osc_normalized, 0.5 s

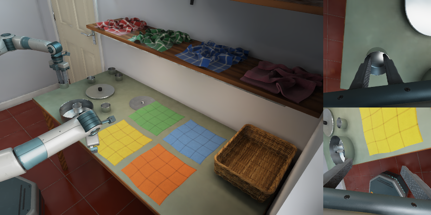R 696 -334 948, 2 61 -79, -5 -79 -61, 128. L 610 373 867, 1 0 -100, 69 -72 1, 32. Base. Camera 666 -1127 1647, 35 74 -58, 91 -40 4

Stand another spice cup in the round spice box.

[0.000, 0.000, 0.000, 0.000, 0.000, 0.000, -1.00, -0.016, -0.434, 0.088, 0.003, 0.000, -0.045, 0.38, 0.000, 0.000, 0.000]
